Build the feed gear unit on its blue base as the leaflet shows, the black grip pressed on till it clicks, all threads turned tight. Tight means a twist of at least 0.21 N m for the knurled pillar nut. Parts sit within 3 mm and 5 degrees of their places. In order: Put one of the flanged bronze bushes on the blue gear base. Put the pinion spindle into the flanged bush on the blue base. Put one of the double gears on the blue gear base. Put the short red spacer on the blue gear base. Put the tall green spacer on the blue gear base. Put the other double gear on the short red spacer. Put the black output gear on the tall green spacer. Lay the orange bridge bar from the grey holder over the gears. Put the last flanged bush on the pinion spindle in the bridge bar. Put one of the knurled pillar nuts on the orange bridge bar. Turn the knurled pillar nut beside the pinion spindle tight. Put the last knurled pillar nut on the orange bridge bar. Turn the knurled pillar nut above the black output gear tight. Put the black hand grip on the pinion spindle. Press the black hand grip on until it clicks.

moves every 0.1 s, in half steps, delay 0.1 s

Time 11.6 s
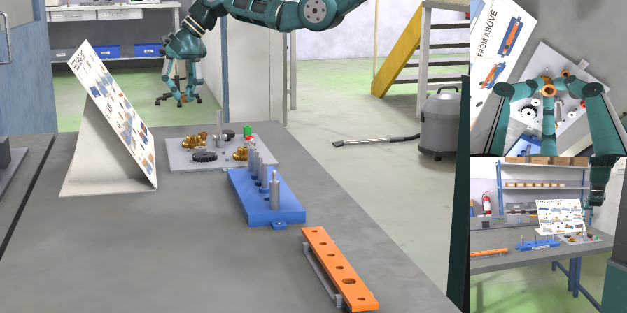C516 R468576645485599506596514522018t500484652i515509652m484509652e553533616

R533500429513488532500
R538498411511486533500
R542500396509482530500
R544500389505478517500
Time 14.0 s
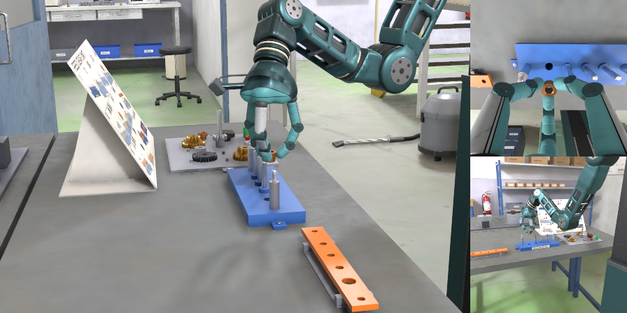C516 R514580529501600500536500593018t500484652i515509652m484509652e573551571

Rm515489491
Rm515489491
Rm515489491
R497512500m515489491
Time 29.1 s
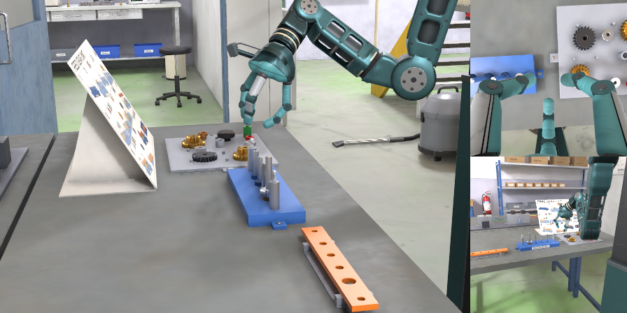C516 R507579593467594501540513591043t500470652i525515652m474515652e589558595

R494530573503504486500
R495524545503504489500
R499514520502502493500
hold
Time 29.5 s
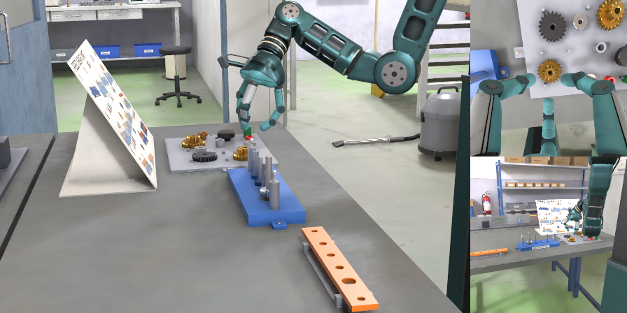C516 R506586607476597504543507590043t500470652i525515652m474515652e584556599

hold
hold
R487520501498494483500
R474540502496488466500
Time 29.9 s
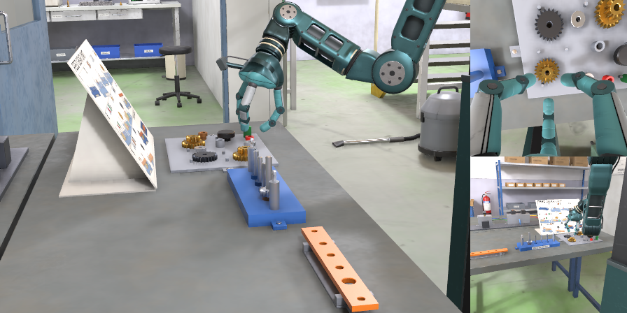C516 R506586608478598504543506590043t500470652i525515652m474515652e581555600

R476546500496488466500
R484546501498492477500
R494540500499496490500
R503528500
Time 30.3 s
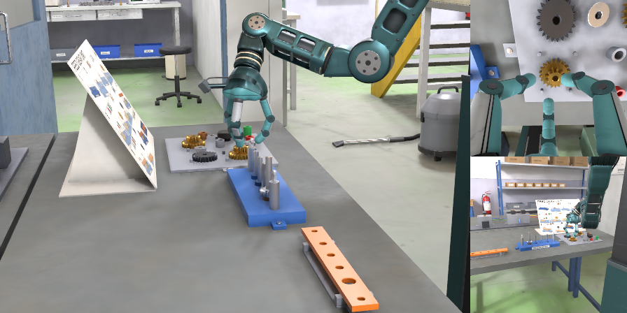C516 R502597608500600500536500593043t500470652i525515652m474515652e570550602

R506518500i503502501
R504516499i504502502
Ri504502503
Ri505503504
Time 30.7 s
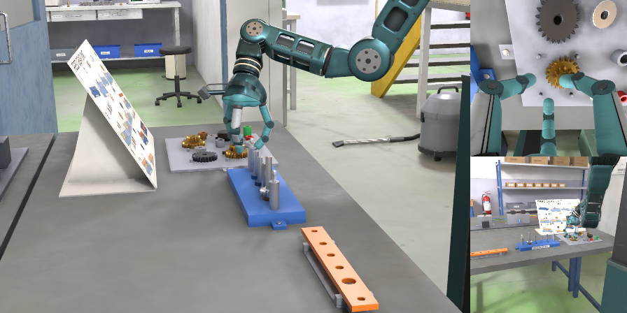C516 R503598608498600501536500593041t500470652i523513650m474515652e571550602

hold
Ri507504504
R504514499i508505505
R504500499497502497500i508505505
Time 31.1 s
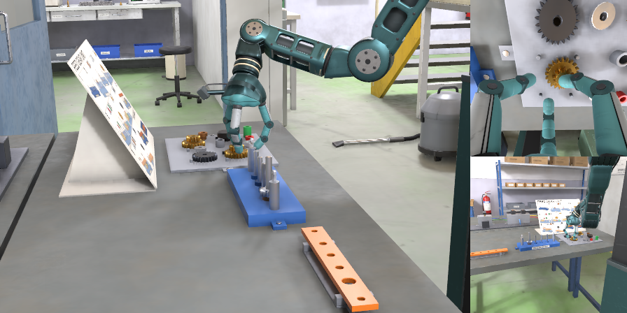C516 R502598608498600501536499593041t500470652i523513651m474515652e571551602

R507482499499502501500i509505505
R510456502501502513500
R516434499502502526500i503502500
R520448495503504530500i497498498
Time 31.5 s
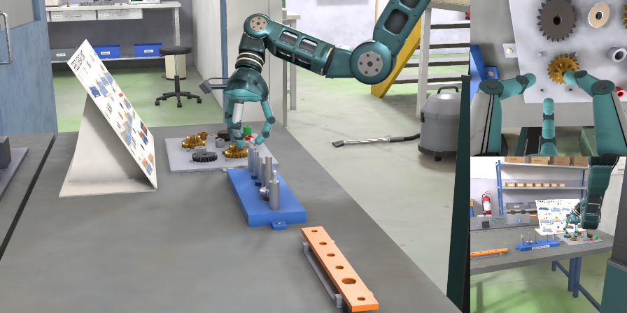C516 R503591608491600502537501593047t500470652i531518656m474515652e576553601

R520474495505504526500i495497497
R510492496502502514500
R501500499
hold
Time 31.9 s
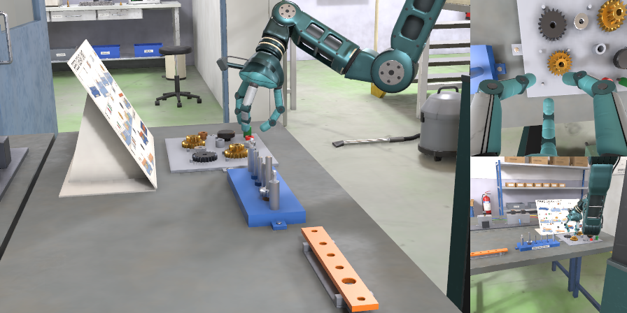C516 R507585607476597504538505592044t500470652i527516653m474515652e583556599

hold
R488508511496514490500
R474518522492528480500
R462530530490538474500
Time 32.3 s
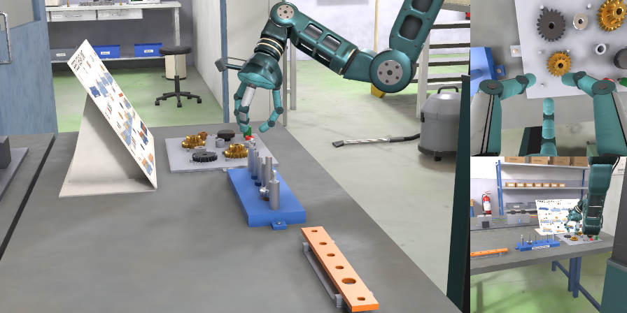C516 R505587609482598504545505589044t500470652i527515653m474515652e579554600

R456540532490542471500
R469540523494530479500
R488536511499514490500
R501530501
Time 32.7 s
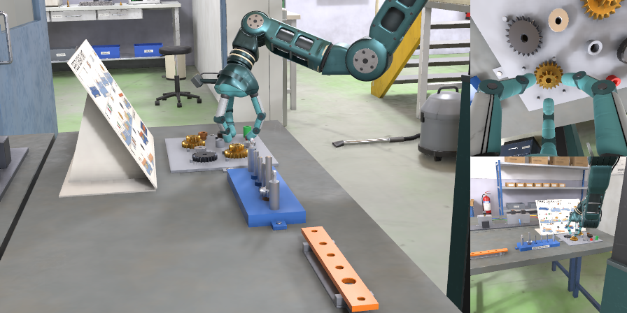C516 R498595614501600500566500575044t500470652i527515653m474515652e570550604

R504524499
R501514499
hold
hold
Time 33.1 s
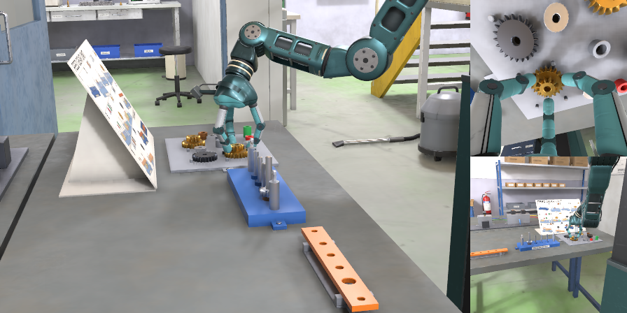C516 R498600614501600500567499574044t500470652i527515653m474515652e571550604

hold
Rt500502500i498499500
Rt500504500i496497500
Rt500504500
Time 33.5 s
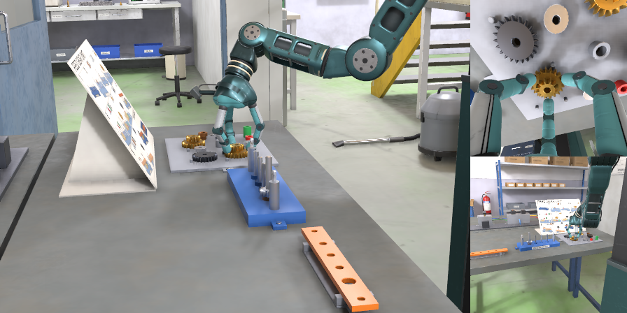C516 R498600614500600500567499574043t500471652i526515652m474515652e571550604

Rt500504500i496497500
Rt500504500i498499500
Rt500504500i500500499
Rt500503499i495497498m505497499
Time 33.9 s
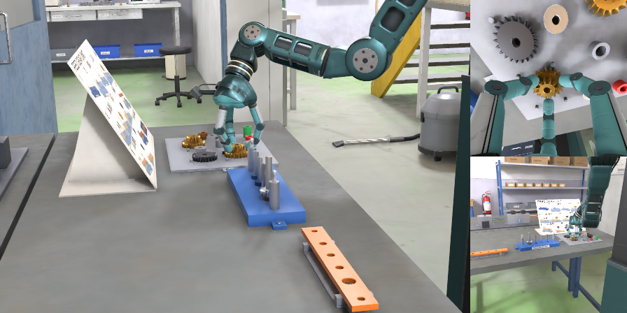C516 R498599614500600500567500574038t500475653i523513653m474515652e571550604

Rt500507497i487493495m512493496
Rt500512494i483490492m517490492
Rt500510495i486492493m513493494
Rt500507497i490494496m507496497
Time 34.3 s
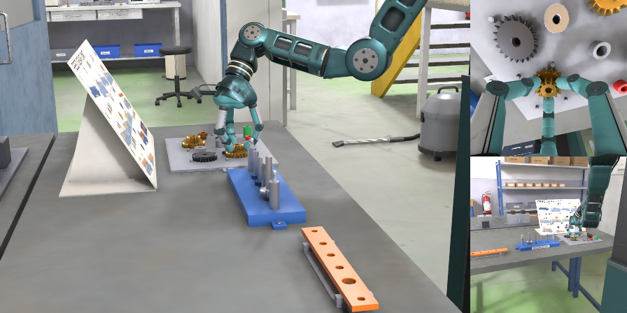C516 R498600614500600500567499574028t500478651i519511651m480512651e571550604

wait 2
Ri490494495
R500496500
R500482497
R502460493
R504436478501498504500
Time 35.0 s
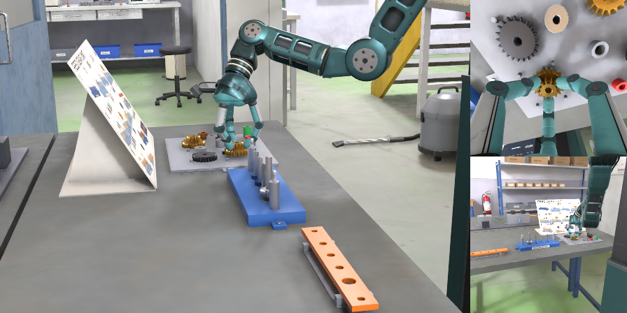C516 R498596613500600500567499574028t500478651i519511651m480512651e570550603

R509418459501494510500t500509496i489492494m509494496
R515420434501492521500t500510496i487491493m511493495
R519430414503490533500t500512495i485490492m512492494
R524446402501486537500i485490492m512492494
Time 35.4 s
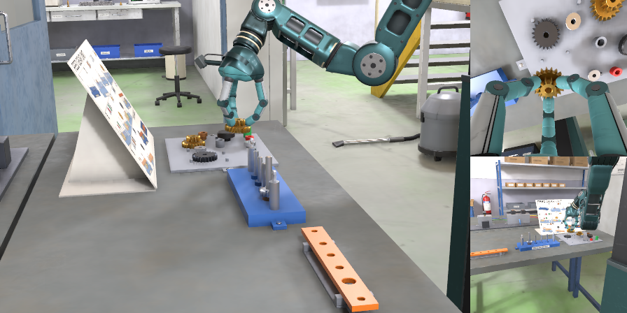C516 R500579600484599502562508578027t500478651i518511651m480511651e577554597

R524458396497484538500i485489491m512492494
R521470393495484530500i485489491m512492494
R520478392494484520500i485489491m512492494
R519486390493482507500i486489492m511492494
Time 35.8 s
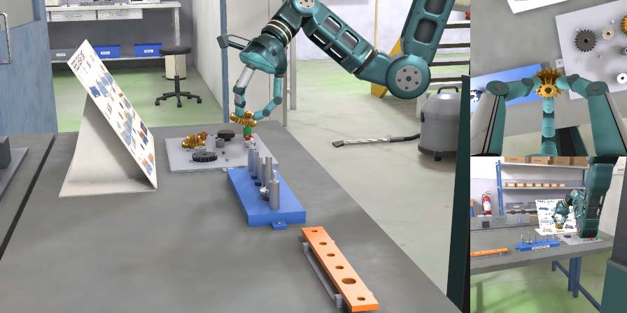C516 R505572576463593496548523584027t500478651i518511651m480511651e590559590

R517494389496482496500i486489492m511492494
R517502389499482482500i486489492m511492494
R517508392503484470500i486489491m511492494
R511512406508486465500i486489491m511492494
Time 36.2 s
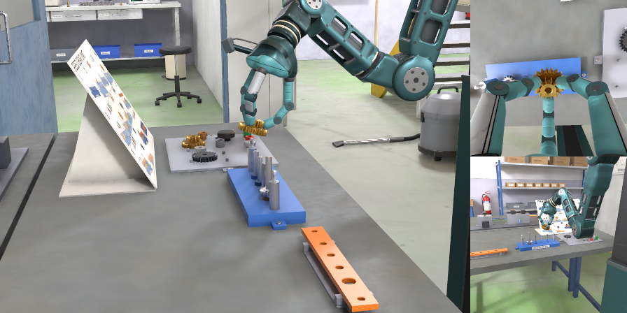C516 R509573552475597492540518590027t500479651i518511651m480511651e584557584

R509518424514490462500i486489491m511492494
R506522451513494469500i486489492m511492494
R504520472509496478500i486488492m511492494
R503512489i486488492m511492495
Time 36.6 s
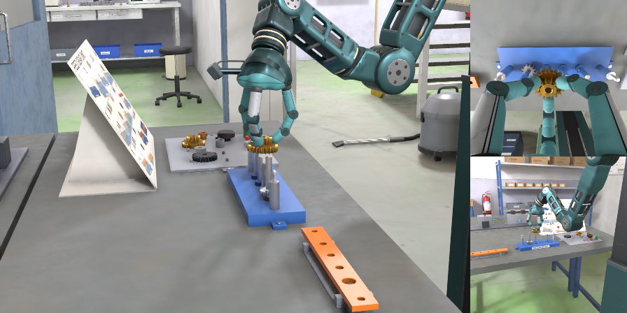C516 R511578540499600501537500593027t500478651i518510651m480511651e573552576

Ri486488492m511492495
R503498503500500500500i486488491m511492494
Ri486488491m511492494
Ri486488492m511492494
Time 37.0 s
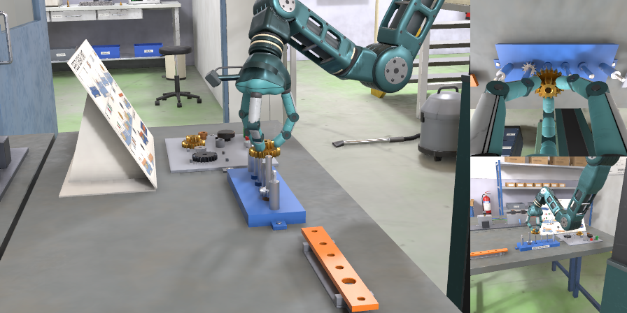C516 R511578540500600501536499593027t500478651i518510651m480511651e572551575

R499500499i486488492m511492494
R499510499497500500500i486487491m511492494
R497522500i486487491m511491494
R499524501i487487491m511491494
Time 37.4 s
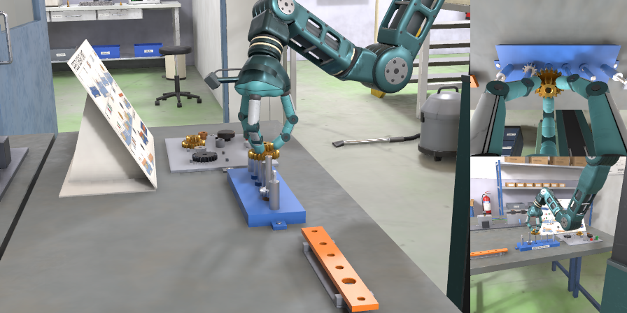C516 R511581539500600500536500593027t500478651i518511651m480511651e573552576

R500522500i487487491m511491494
R500532500i487487491m510491494
R500544500i487487492m510491495
R500540500i487487492m510491495
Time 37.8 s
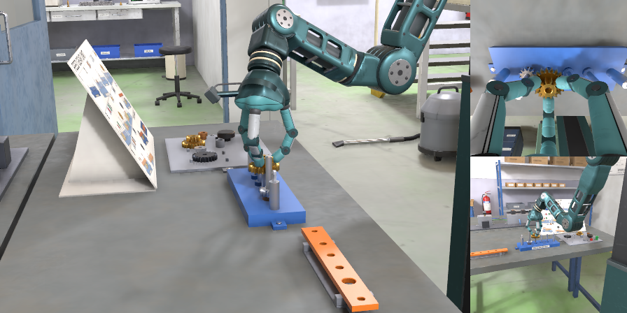C516 R511588539500600500536500593027t500478651i518510651m480511651e575553577

R500528500i487487492m510491495
R500518500i487487491m510491494
R500516500i487487491m510491494
Ri487487491m510491494
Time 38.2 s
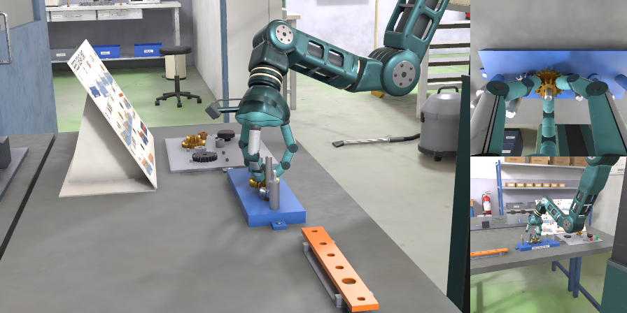C516 R511594539500600500536500593027t500478651i518510651m480511651e577554577

R500502500i487486492m510491495
Ri487486492m510491495
Ri487486492m510491495
R500500500t500509496i490490494m507493496
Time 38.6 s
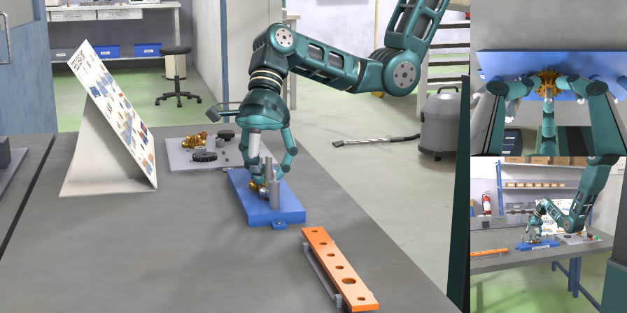C516 R511594539500600500536500593027t500478651i518511651m480511651e577554577

R500498500t500503499i496496498m503498499
Rt500499500i501500500m499500500
R500496500t500499500
R500494500t500498500i501501500m499501500
R499478501m499501500
R500458508
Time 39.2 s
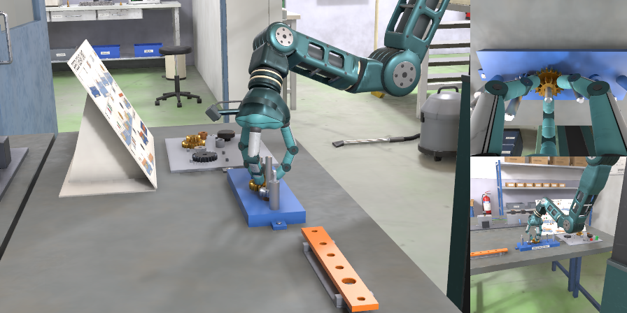C516 R511593539500600500536500593032t500476652i520512651m478512651e577553577

R500444535498500504500t500498500i502501500
R500438565495498510500t500497501i503502501m499501501
R502450596495498521500i503502501m498501501
R502466615493500534500
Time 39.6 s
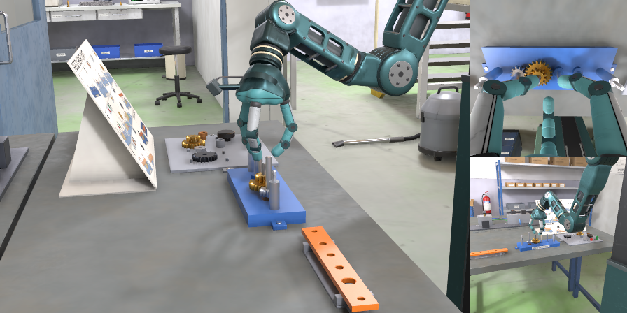C516 R510581549493600497535505593036t500473652i522513652m477513652e579555583

R504480622494500538500t500499500i502501500
R504488622501500537500t500499500i501501500
R499498620507502526500
R497502620511504515500
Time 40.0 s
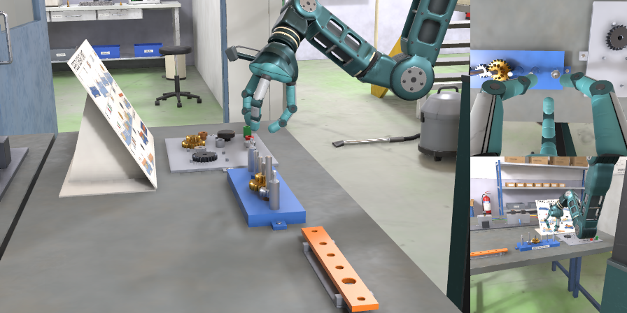C516 R510576576467594495532516593039t500472652i524514652m476514652e592559591

R495506622514506506500
R497510620514506501500
R497512620514504498500
R497516620514502498500
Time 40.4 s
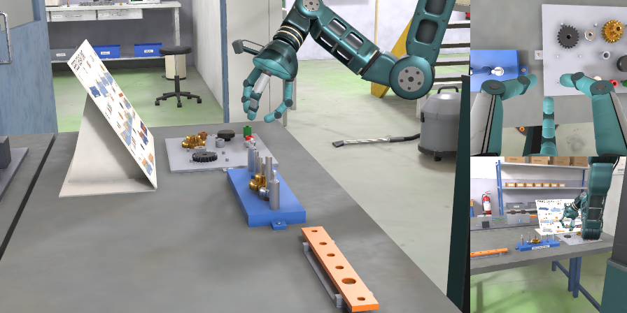C516 R509578603463593505535510593039t500472652i524514652m476514652e590558597

R497520620513502493500
R497522617510502488500
R497528612506500483500
R496532599504498483500
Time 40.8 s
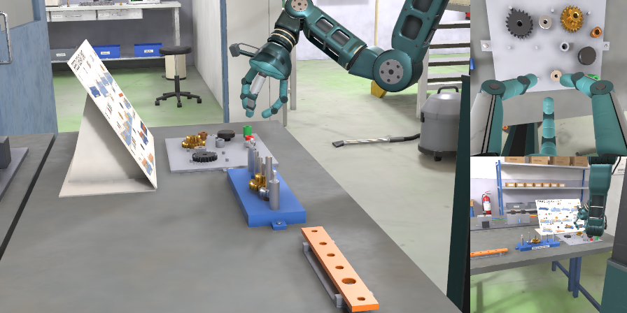C516 R509582629468594512536500593039t500472652i524514652m476514652e582554607

R497530571501498486500
R498526540499500490500
R501516516500500494500
hold
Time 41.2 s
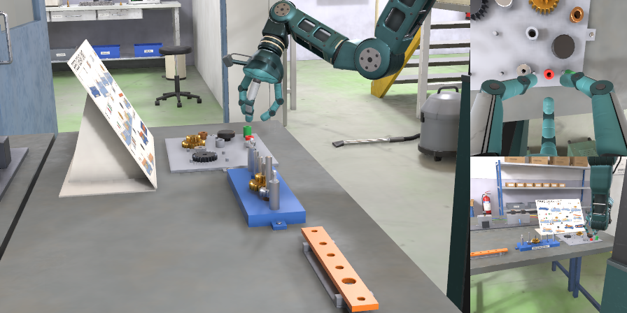C516 R509589643477597511535497594039t500472652i524514652m476514652e578551614

hold
hold
R497502503496510498500t500503500i499499500m502499500
R497504503493520498500t500505500i497498500m504498500
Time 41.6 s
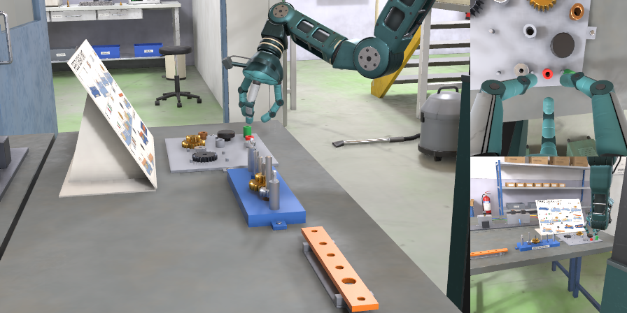C516 R509589643478597512535497593039t500472652i524514652m476514652e578551614

R496506501489534497500
R496508501487548495500t500501500i499500500m500500501
R494510503486560494500t500504498i495497498m505497498
R493512504485566492500t500501500i499499500m501499500
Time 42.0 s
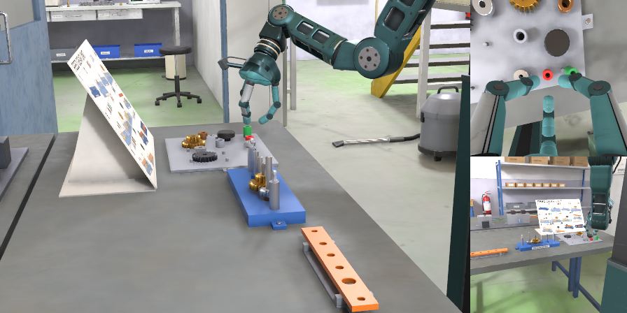C516 R508591644484598509562503579032t500476652i522512652m479512653e578551613

R493516504483570491500t500503499i497498499m505497498
R493518504486570491500t500508497i491495496m510494495
R494518503489566491500t500499501i500500501m498501501
R494516503492558491500
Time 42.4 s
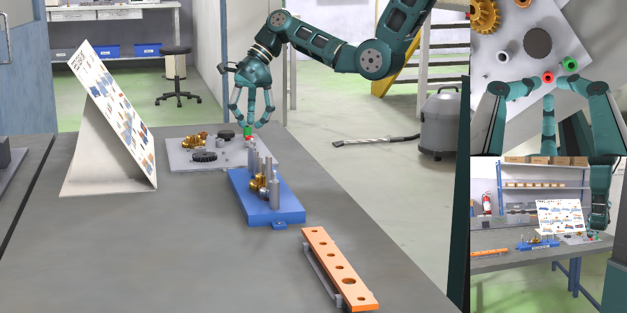C516 R506595644496600502595503531017t500482650i515509650m487508649e578552611

R496514501496544493500i505503503
R497512500497530494500
R500512500t500499500
R500510500500504500500
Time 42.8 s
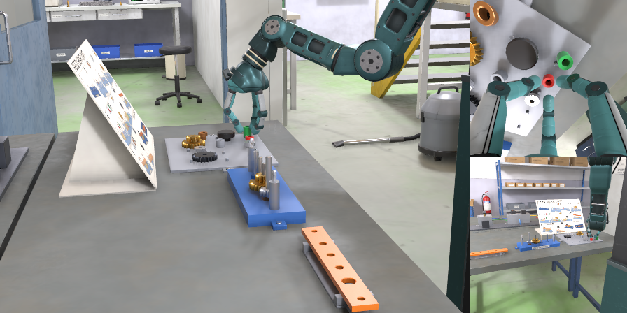C516 R506598644501600500600500507029t500478653i520511652m480511653e577552610

R500508500
R500508500
R500508500
R500508500
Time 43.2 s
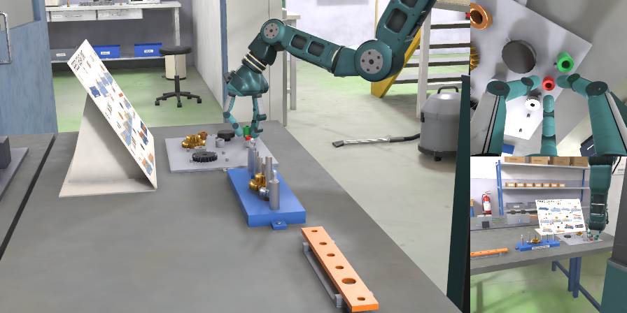C516 R506600645500600500600500507029t500477653i520511652m480512653e578552610

R500508500
R500508500
R501508499
R501508499
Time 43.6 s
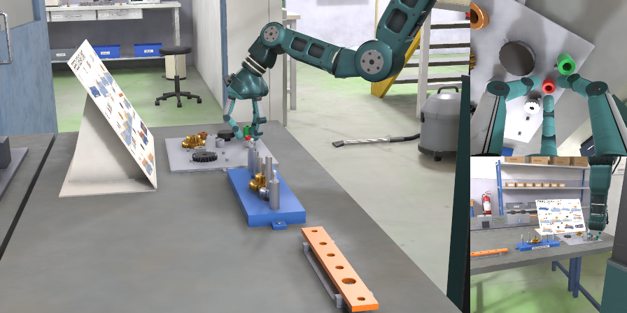C516 R506601645500600500600500507029t500477653i520511652m480512653e578552610

R500506500
R500504500
hold
hold
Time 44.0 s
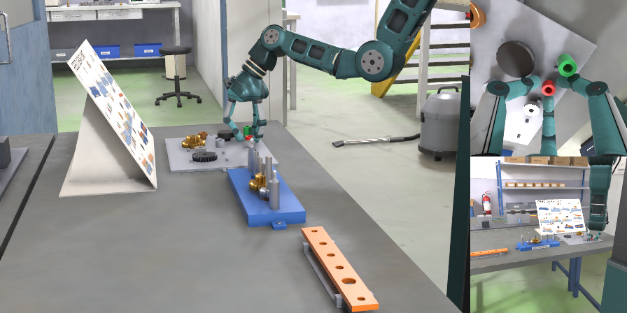C516 R506602645500600500600500507029t500477653i520511652m480512653e578552609

Rt500503500i498499500m503498500
Rt500505500i496498500m505497500
Rt500505500i496497500
Rt500505500i496497500m505497500
Rt500505500i495497500m505497500
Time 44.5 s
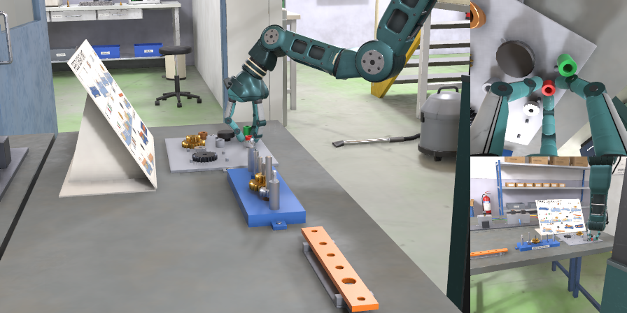C516 R506602644500600500600500507020t500482653i516509653m484509653e578552609

Rt500501500i495497500m501500500
Rt500503498i496498497m505497497
Rt500509496i490494494m511494494
Rt500513494i486492491m515491491
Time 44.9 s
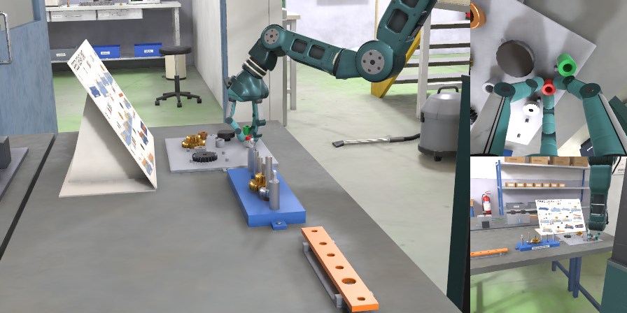C516 R506602645500600500600500507017t500483653i514508653m485508653e578552609

hold
hold
hold
R502482496t500512494
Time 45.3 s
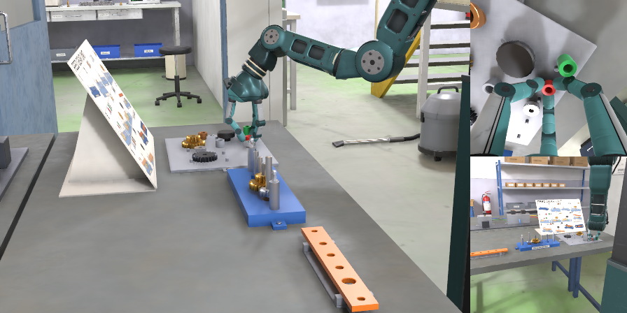C516 R506603644500600500600500507015t500484652i514508652m486508652e578552609

R502462487500496500500
R501446463503490506500i486492492m515491492
R503436435507482513500m515491491
R505438411512476525500t500513494i485491492m516490491
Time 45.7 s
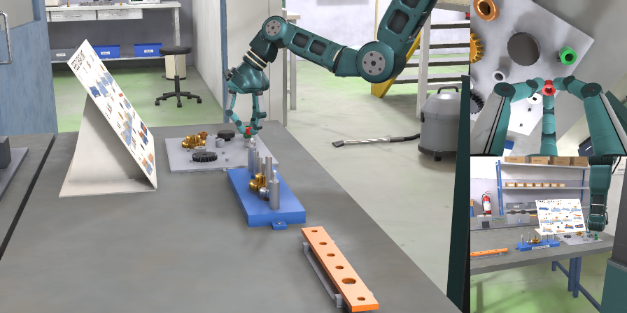C516 R506593639497600501599503512015t500484652i514508652m486508652e581554606

R507448398514472533500i485491491m516490491
R509458391514468536500
R509466389510466534500
R505472387505464523500
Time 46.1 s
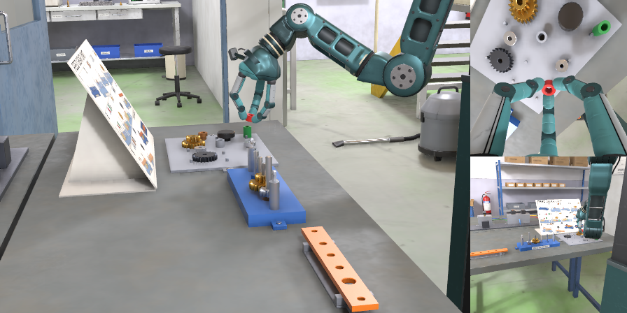C516 R507581614468595508589526538015t500484652i514508652m486508652e596560594

R503476388502462511500
R502482387501462504500
R503484385500462500500
R503488385500462497500
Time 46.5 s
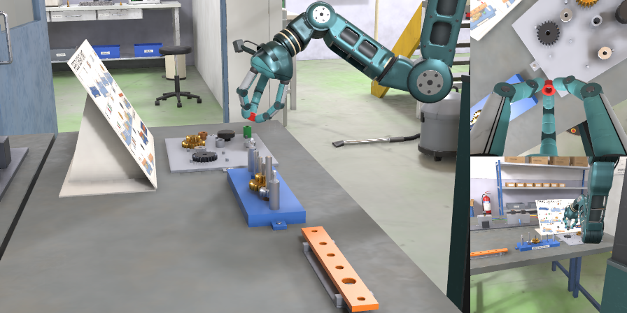C516 R508577588462593500573529562015t500484652i514508652m486508652e600560590

R503490385502460493500
R500496385504460483500
R499500387504462472500
R497506402507470463500
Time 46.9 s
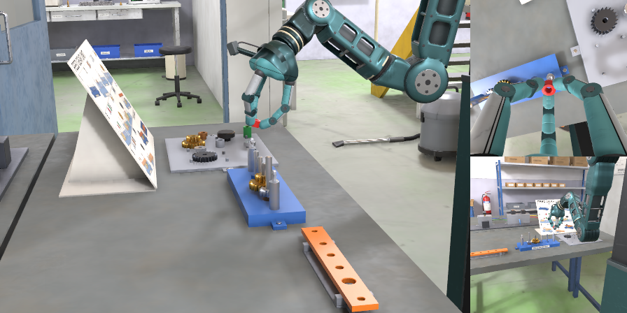C516 R509576566471596494556522580015t500484652i514508652m486508652e589558587

R496512422510476461500
R499516446510482466500
R500516467508490476500
R501510486502496487500
